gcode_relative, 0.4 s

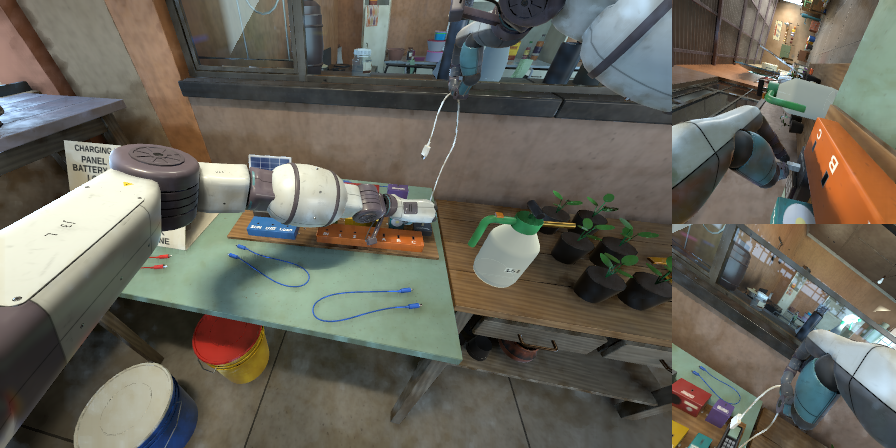R 871 -170 433, 30 0 -96, 96 0 30, 0, tips 24 48 134, 28 64 136, 9 56 80. L 870 -185 69, 65 -38 -66, 17 92 -36, 0, tips 16 -51 152, 24 -70 156, 9 -56 78. Base. Camera 231 12 574, 75 10 -66, 14 -99 0

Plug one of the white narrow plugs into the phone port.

T1 G91 G1 X0.0 Y0.0 Z0.0 A0.0 B0.0 C0.0 S0.5
T2 G91 G1 X-0.5 Y-1.1 Z2.5 A2.2 B-0.7 C-0.1 S0.4
